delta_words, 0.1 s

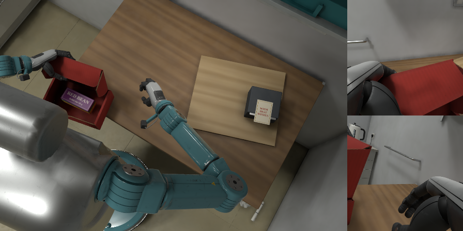R -115 1193 420, -46 86 23, -8 -29 95, 20, tips 16 32 122, 21 66 124, 4 69 124. L -386 1150 496, 62 75 -24, -43 7 -90, 45, tips 14 -18 124, 21 -79 125, 4 -76 124. Base. Camera 1328, 0 96 27, 100 0 0

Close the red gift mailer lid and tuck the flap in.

R left 29 up 5 near 15 ccw 13 tipright 8 open 14t500490502i500506502m500502500 L right 1 down 1 tipnear 1 close 15t502488498i500502500m500499500 B500500500
